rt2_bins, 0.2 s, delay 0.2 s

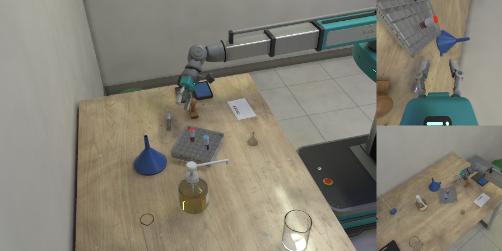R 940 170 123, 45 71 -54, 56 25 79, 40. Camera 1092 1304 958, -11 -77 -63, -98 20 -6

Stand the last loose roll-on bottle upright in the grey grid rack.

0 132 118 129 142 151 123 110
